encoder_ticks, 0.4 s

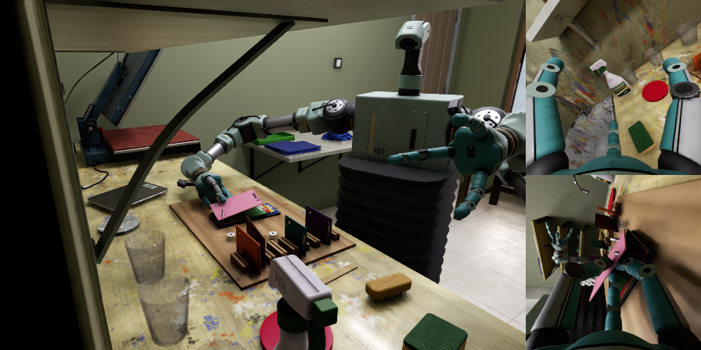R joints 47 75 -67 81 -30 75 -113, 483 -356 54, 35 92 -17, -30 -7 -95, 3, tips 0 -11 147, 7 5 147, -7 5 147. L joints 44 39 -11 139 66 -89 137, 541 197 287, 91 -40 -8, -41 -90 -16, 142, tips 0 82 147, 71 -41 147, -71 -41 147. Torso joints 353. Base. Camera 1116 298 445, -74 -59 -32, -62 78 -1
2587,2905,1289,2965,1710,2897,763,3,0,-11,147,7,5,147,-7,5,147,2548,2492,1923,3627,2798,1039,3602,142,0,82,147,71,-41,147,-71,-41,147,353,0,0,2048

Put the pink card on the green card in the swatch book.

2730,2939,1242,3077,1439,2817,1081,25,0,-20,147,16,10,146,-19,11,146,2548,2492,1923,3627,2798,1040,3602,142,0,82,147,71,-41,147,-71,-41,147,353,0,0,2048
